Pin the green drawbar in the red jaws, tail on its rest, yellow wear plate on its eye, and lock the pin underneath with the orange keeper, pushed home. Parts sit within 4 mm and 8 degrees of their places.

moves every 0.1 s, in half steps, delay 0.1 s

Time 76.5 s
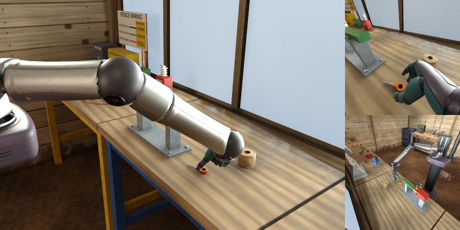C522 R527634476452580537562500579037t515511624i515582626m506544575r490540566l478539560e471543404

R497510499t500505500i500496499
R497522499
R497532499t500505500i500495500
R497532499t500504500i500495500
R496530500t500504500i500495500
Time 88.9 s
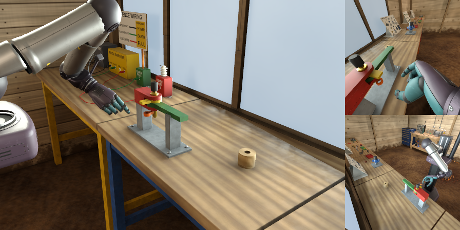C522 R454605525554575538557501418027t515518624i515575626m506544574r490540566l479539559e452516472

hold
hold
hold
hold
hold
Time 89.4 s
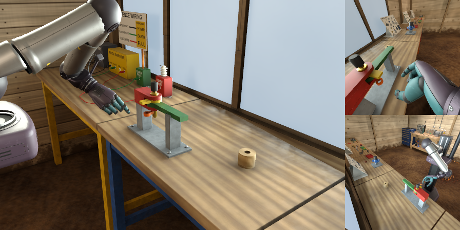C522 R454605525554575538557501418027t515518624i515575626m506544574r490540566l479539559e452516472

done
